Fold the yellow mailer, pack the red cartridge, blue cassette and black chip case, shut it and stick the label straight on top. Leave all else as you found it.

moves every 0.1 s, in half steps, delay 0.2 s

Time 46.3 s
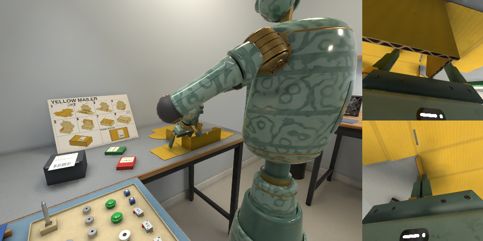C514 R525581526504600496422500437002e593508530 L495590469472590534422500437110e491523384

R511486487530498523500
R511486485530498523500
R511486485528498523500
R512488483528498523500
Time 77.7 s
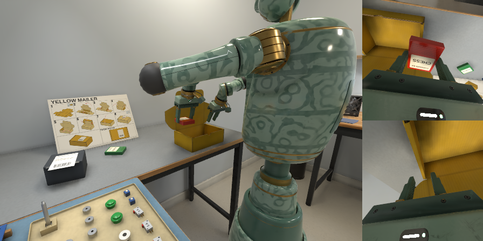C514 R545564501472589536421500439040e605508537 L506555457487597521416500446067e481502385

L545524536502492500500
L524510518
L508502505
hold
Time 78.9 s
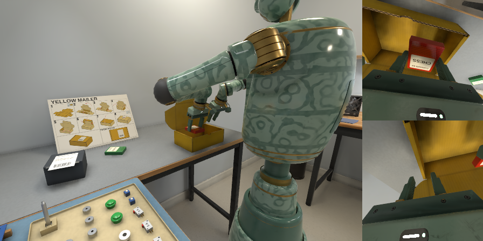C514 R545564501472589536421500439040e605508537 L516572470484597520420500439067e488513398

L500558498
L500546498
L500532500500500500511
L502516500
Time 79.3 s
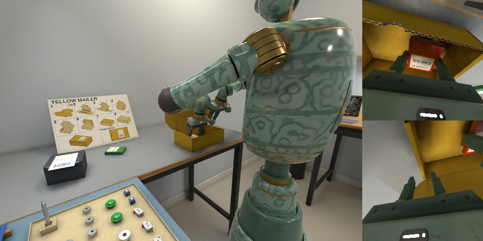C514 R545564501472589536421500439040e605508537 L516586470484597520420500439067e491520397

hold
hold
hold
hold
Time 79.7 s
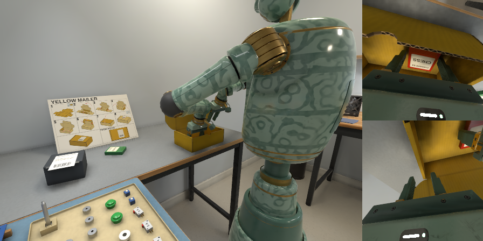C514 R545564501472589536421500439040e605508537 L516589470484597520420500440078e492521397

R509496507496496498500 L500484500
R521492516492490495500 L500464498
R532490525488484495500 L502440496
R541490530486482495500 L505420494
R543488532487482493500 L503410488
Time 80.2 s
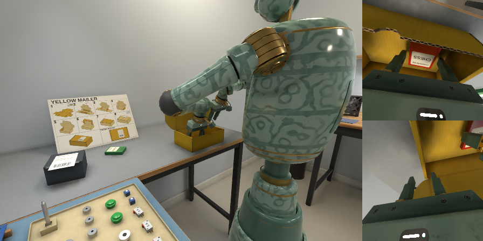C514 R548563503472591531424499435040e613506541 L516584470484597520420500439078e490518397

R543488532487480493500 L496412480500498500500
R539488534487480493500 L471436463500494500500
R535492537487480493503 L447464449498492500500
R528494539490480495500 L430484437498490500500
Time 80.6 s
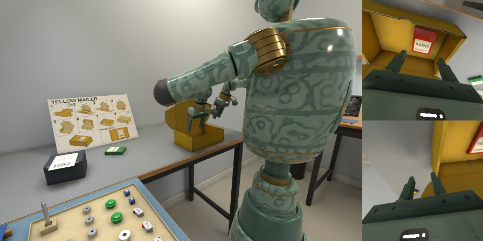C514 R557560510473595518434495425040e631502545 L516565467484596521421500439078e485508393

R524496543494478495511 L420494432500488500500
R518498546496478498500 L418496430500488500500
R512502547496478498511 L418498430500488500503
R503504553500478498500 L420498430498488500500
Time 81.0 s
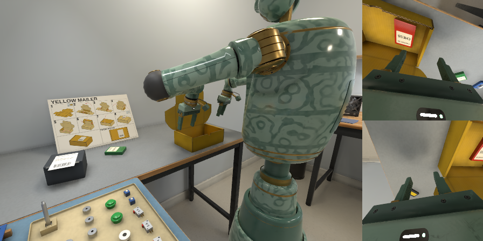C514 R563559520475596507447493416054e643498546 L500562453483597519426500433078e482503374

R499508556502478500510 L418498430498488500506
R495510556504478502500 L418498430500488500500
R493510556504478502505 L420496430500488500505
R491514553504478500500 L420496430500488500500
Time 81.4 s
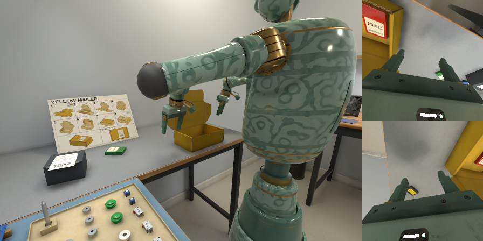C514 R563561531474597503461492408075e648498545 L482562437482597517432500426087e484499355

R489516553504480500500 L418498432500488502506
R485516551504480500500 L420498432500488502500
R485518551504482500500 L420496430500488500500
R485520551504484500500 L418496430500488500500
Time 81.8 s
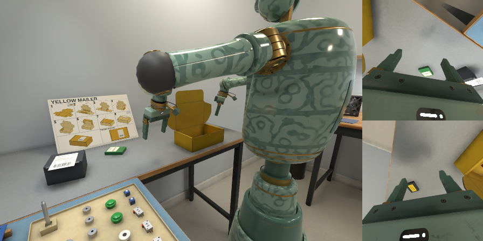C514 R561564543473596501477495403080e646499545 L464561422480597516439500421098e488495342

R485520551504484500500 L418498430500488500500
R483520551504484500500 L420498430500488500500
R483522549504484500500 L420498430500488502500
R483522551504484500500 L420496432500488502500
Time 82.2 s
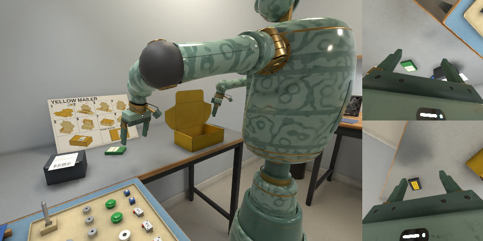C514 R557569555473596500490497401080e641502545 L446560406479597514447500415098e491492336

R483520549504484500500 L422496432500488500500
R486516541504486500500 L435496444500492500500
R491512529502490500500 L452498459498494502500
R496506516 L476498478498496502500
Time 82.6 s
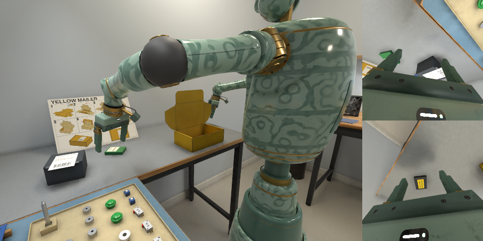C514 R553573565473596499502499400080e635505545 L429560391478597512454501411098e491492335

hold
R500500500502500500500 L500498498
hold
hold
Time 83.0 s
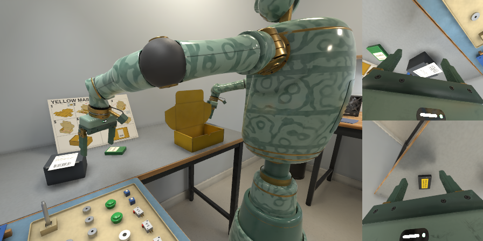C514 R552575568474596498505500400080e633505544 L425560387477597511456500410098e491492336

hold
B502503498
B506509494
B511515490
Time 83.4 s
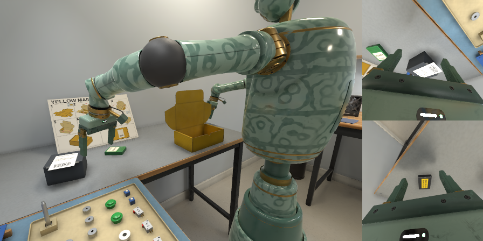C514 R552575568474596499505500400080e633505544 L424560387477597511456500410098e490492336

L496504500 B515520486
B519525482
B522529479
B524533477
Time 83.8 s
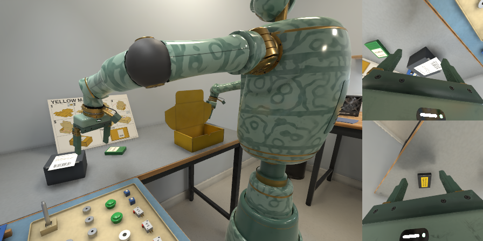C514 R549575568473596500502500400080e628505540 L415560391477597512453500412098e477492338

B526535476
B527537474
B528537474
B527536475
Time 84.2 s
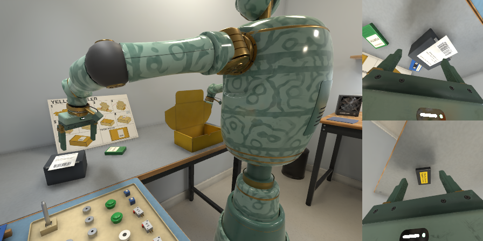C514 R542575567474596502495500400080e618505534 L396560401478597513447500415098e453492344

B526534476
B524532477
B521529480
B518524483
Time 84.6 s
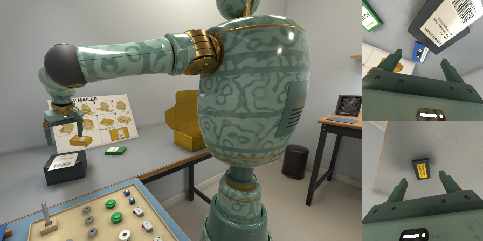C514 R534575568474596504487500401080e609505529 L376560413479597515440500420098e429492352

B514519487
B510513491
B505507495
hold
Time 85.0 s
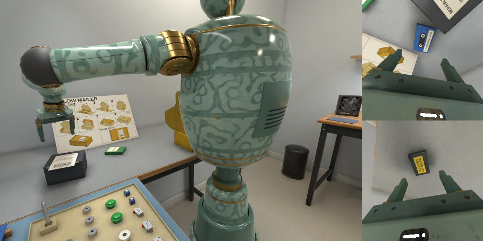C514 R529575568474596505482500402080e603505526 L364560421480597516437500423098e416492357

R504498498
hold
hold
hold
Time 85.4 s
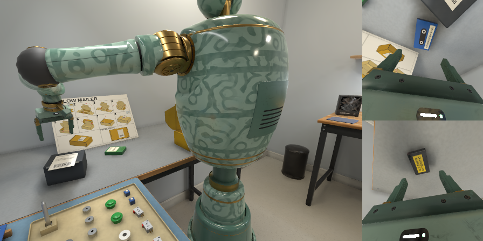C514 R530575568474596505482500402080e603505526 L363560422480597516436500423098e416492357

R502510500 L500518500
R504522502500498500496 L500536500
R504532502 L498556502500498500500
R502536502500498500500 L496570502500498500497
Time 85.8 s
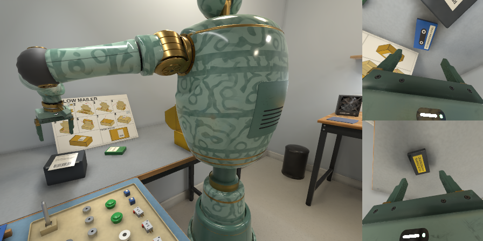C514 R530576568474596505482500402079e602506526 L363562422480597516436500423098e415493358

R502534502 L496576502
R502526500500500500497 L498572502502498500500
R502522500 L500560502
R502522500 L500546500500500502496
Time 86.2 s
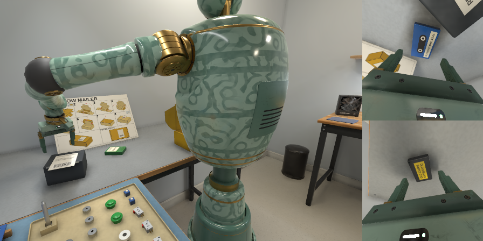C514 R530584569474597504483500401073e600510525 L362578423480597516437500422095e415500363

R500522500 L500540500
R500520498 L500536500
R500512498 L500520500
hold
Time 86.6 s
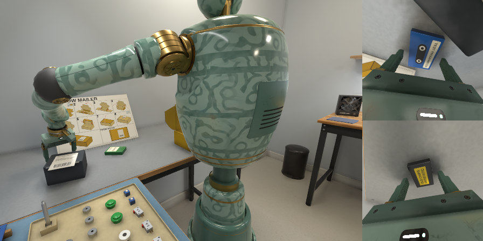C514 R530589569474597504483500401073e598512524 L362588423480597516437500422091e416504366

hold
R502498500500500500496 L502500498500500500496
hold
R500498500500500500496 L500498498500500500496
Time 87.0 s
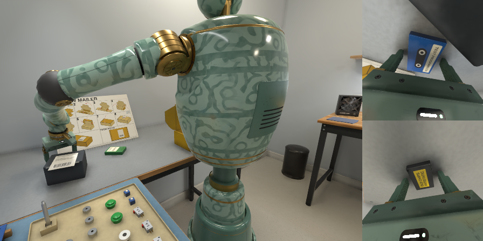C514 R530590569474597504483500401072e598512524 L362590423480597516437500422091e416505366

hold
R500500498500500500496 L500498500500500500496
hold
R500500500500500500496 L500500500500500500496
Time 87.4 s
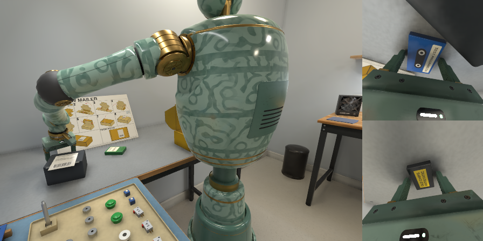C514 R530590569474597504483500401061e598512524 L362590423480597516437500422079e416505366

hold
R500498500500500500496 L502500500500500500496
hold
R502498498500500500496 L500498498500500500496
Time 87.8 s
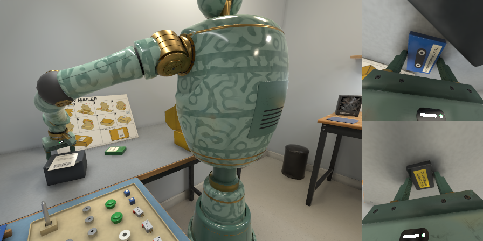C514 R530590569474597504483500401053e598512524 L362590423480597516437500422071e416505366

L500498498
R500500500500500500496 L500498500500500500496
R500500500
R500498500 L500496500
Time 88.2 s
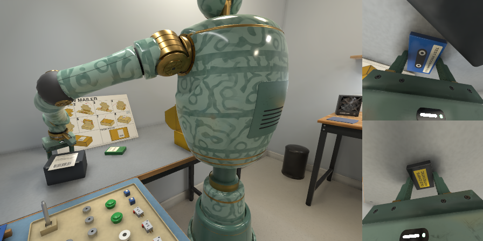C514 R530590569474597504483500401049e598512524 L362590423480597516437500422069e416505366

R500488500 L500482498
R500478500 L500462498
R502468498 L500444500
R502462498 L502432500
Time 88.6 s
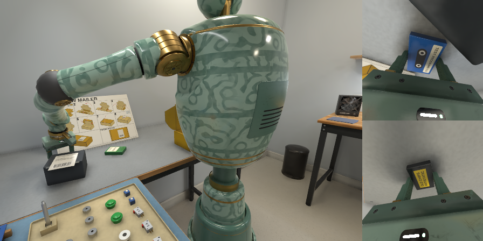C514 R530588569474597504483500401049e599511525 L362588423480597516437499422068e416503365

R500458500 L500426498
R500456500 L500428498
R500460500 L500440500
R502470500 L500454500
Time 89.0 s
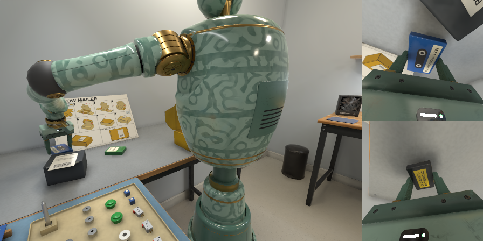C514 R530580569474597504483500401049e601507526 L362573423480597516437500422068e415497360

R500484500 L500474500
R500494500
hold
hold
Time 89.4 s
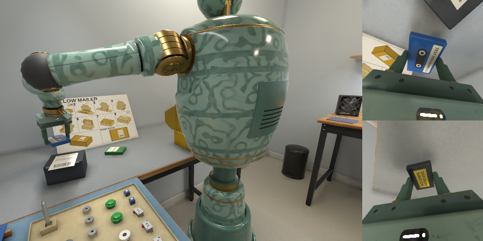C514 R530575569474597504483500401049e602506526 L362565423480597516437500422068e415495359

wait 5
R500492498 L502494500
R500480498e501500492 L502480500502500500500e504494496
R502466498e497498486 L500466498e508490497
R502464498e496494483 L500466496e508490501
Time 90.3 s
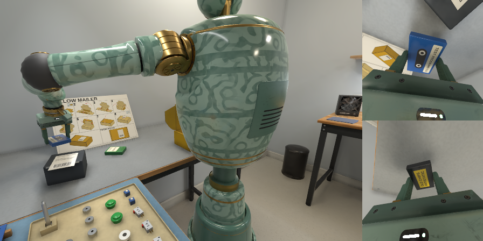C514 R530574569475597504483500401049e603506525 L362564423480597516437500422068e416494359

R502476500e495500487 L500476496e508498501
R500492500e495510491 Le506508503
L500500500
hold
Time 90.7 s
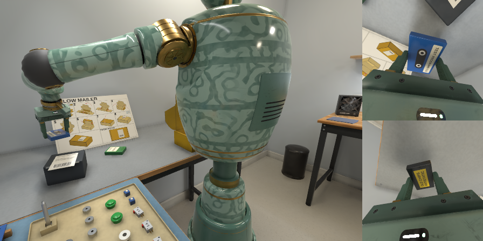C514 R531568569474597504483500401049e601506522 L362558423480597517437500422068e417494359

hold
hold
B499500500
B495497498
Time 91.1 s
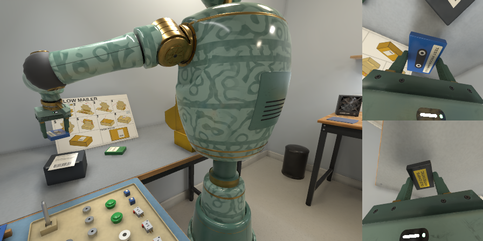C514 R531568569474597504483500401049e602506522 L362558423480597517437500422068e417494358

B487492495
B477487491
B469483488
B462480485
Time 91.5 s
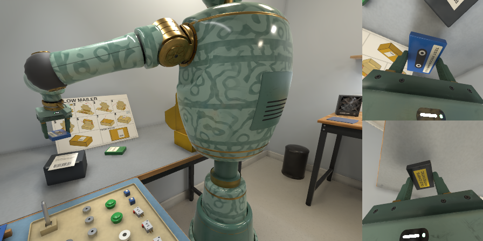C514 R535568568475597504482500402049e609506519 L365559423480597517436500423068e422494358

B457477484
B454475482
B452474482
B452474482
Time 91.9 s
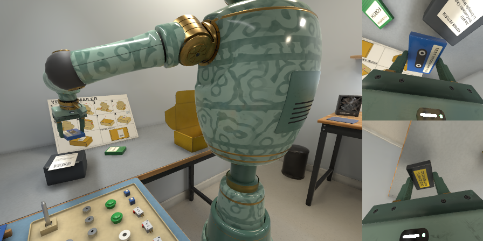C514 R561568559475597506478500403049e633506507 L384558423481597518433500426068e439494355

B455475483
B459478484
B465481486
B472484489
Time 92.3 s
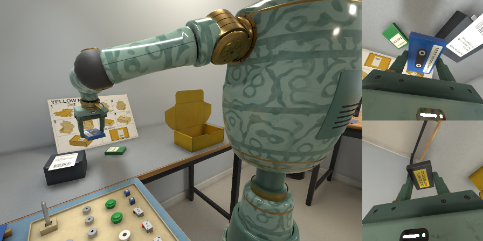C514 R591568547475597507472500404049e658506492 L407558421482596519429500430068e456494350

B480489492
B488494495
hold
hold
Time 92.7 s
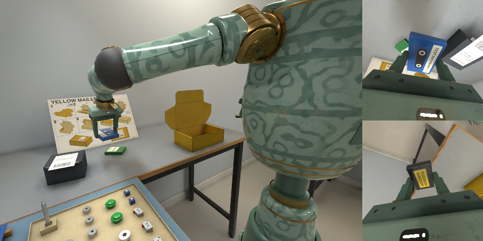C514 R607568541475596508469500405049e670506484 L419558420482596519427500432068e465494348

hold
hold
hold
hold
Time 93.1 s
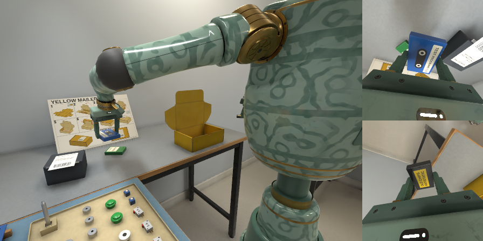C514 R606568541475597508469500405049e670506484 L419558420483597519427500432068e465494348

hold
L524496504504500504500
L554492507507502511500
L581488510508502517500
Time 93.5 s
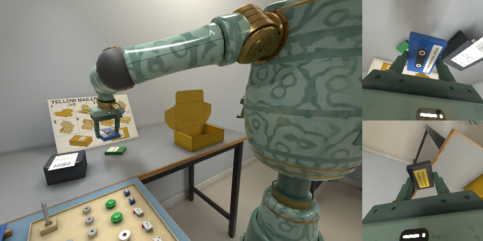C514 R606568540475597508469500405049e670506484 L419558420482596520427500432068e465493347

L599486516510502519500
L604486522509504515500
L606484528505504509500
L605482534
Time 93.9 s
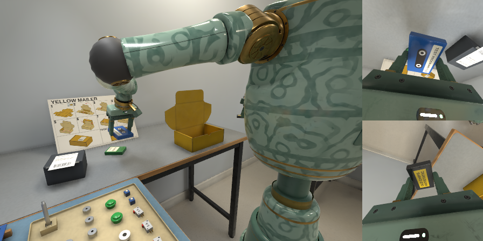C514 R607568540475597508469500405049e670506484 L438556423470592526426495433068e465490340

L603482540500502500500
L602482544498504496500
L602480546497502494500
L602480546495502493500
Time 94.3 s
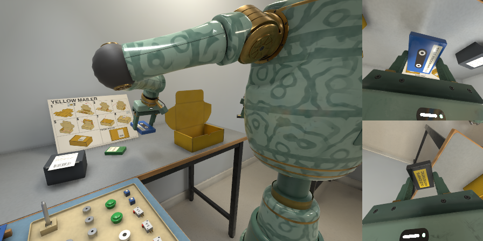C514 R607568540475597508469500405049e670506484 L461552432468591528425494435068e465496347

L602482546495502493500
L600490548497502494500
L597498554496502496500
L593508559496502496500
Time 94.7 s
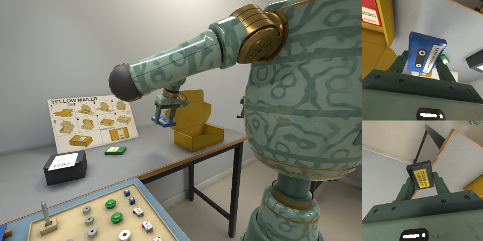C514 R607568540475597508469500405049e670506484 L483548442473593525424496436068e467504366

L588516563499502494500
L586522567499502494500
L586524567498502496500
L586524569499502494500
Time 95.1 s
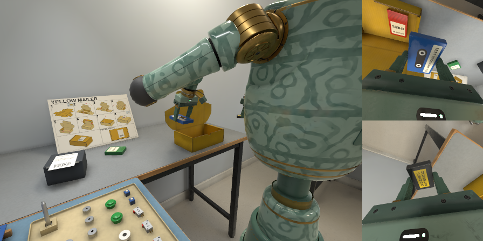C514 R607568540475597508469500405049e670506484 L503551456477594523423497437068e476510387

L586526569499502494500
L586526569499502494500
L582524566499502494500
L569520555498502496500
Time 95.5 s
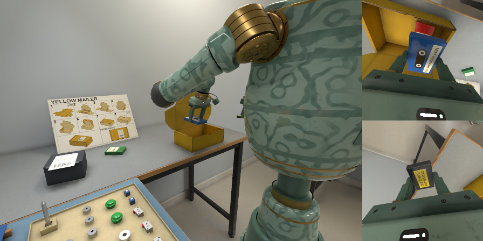C514 R607568540475597508469500405049e670506484 L522557471481596521422498438068e490514406

L550516539
L526508521
hold
L498500500500500498500
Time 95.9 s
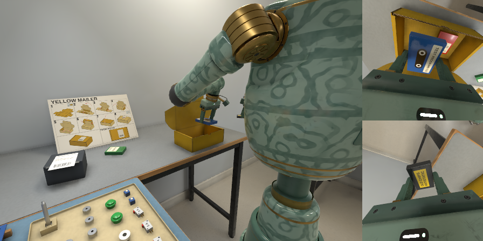C514 R607568541475597508469500405049e670506484 L535562482483597520421499438068e501515415

hold
hold
L498512502
L495526506500502500500
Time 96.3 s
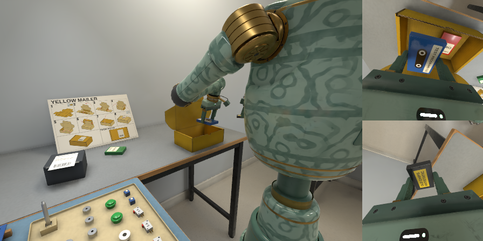C514 R607568540475597508469500405049e670506484 L535562482484597520421500438068e501515414

L495542510
L497552512502502500500
L499560506
L500564502
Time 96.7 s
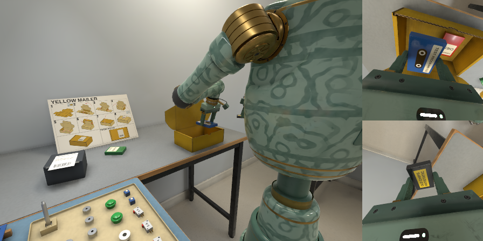C514 R607568540475597508469500405049e670506484 L534569484484597520421500439068e504519414

L500562500
L500558500
L500548498
L500532498500500500511
